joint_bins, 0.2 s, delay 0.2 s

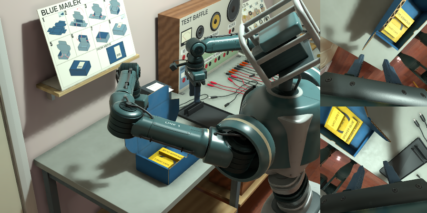R joints 103 44 -96 101 101 -92 4, 459 -188 1027, -2 0 -100, 79 -61 -2, 50. L joints 106 31 -100 87 104 -90 -13, 499 142 1037, -2 1 -100, -93 -38 2, 50. Torso joints 397. Base. Camera -376 1104 1858, 53 -68 -50, -79 -61 -1

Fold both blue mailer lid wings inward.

126 117 131 109 126 126 99 116 127 125 129 122 128 127 121 115 128 128 128 128
